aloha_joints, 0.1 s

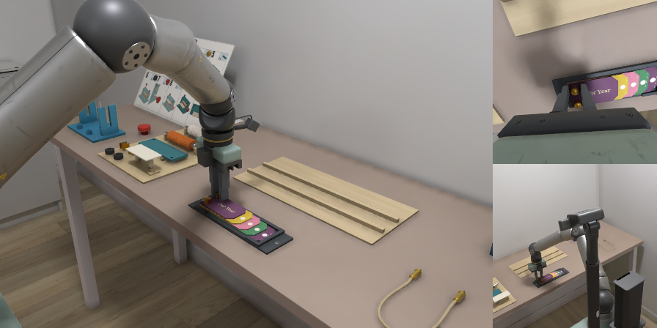R joints 26 47 45 92 -38 58 -142, 603 43 836, 0 0 -100, -11 -99 0, 23. Torso joints 438. Base. Camera 41 -652 1315, 62 67 -42, 73 -68 0
[0.447, 0.823, 0.789, 1.603, -0.669, 1.005, -2.478, 0.21, 0.438, 0.000, 0.000, 0.000]

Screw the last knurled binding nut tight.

[0.457, 0.830, 0.807, 1.603, -0.685, 1.011, -2.561, 0.00, 0.438, 0.000, 0.000, 0.000]
